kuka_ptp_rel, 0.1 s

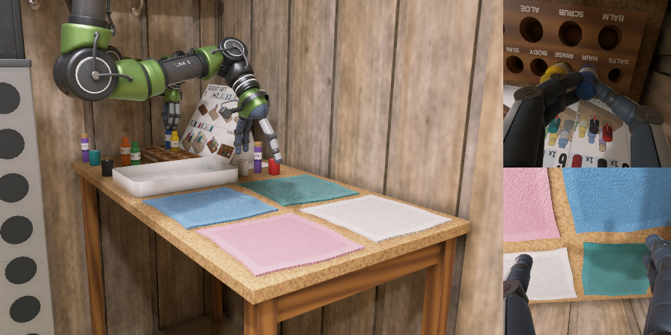R joints -2 -16 118 -40 -93 -90, 399 -280 948, 17 0 -98, 0 100 0, 126, tips 0 -75 146, 12 74 147, -12 74 147. L joints 19 15 81 -36 -89 -114, 501 430 920, -15 -7 -99, 1 100 -7, 12, tips 0 16 145, 12 -13 147, -12 -14 146. Torso joints 763. Base. Camera -261 -1185 1167, 56 80 -22, 82 -58 1

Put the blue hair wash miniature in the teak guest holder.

L: PTP_REL {A1 -0.01, A2 -0.01, A3 -0.36, A4 -0.01, A5 0.30, A6 0.23}
L: GRIP(0.3)
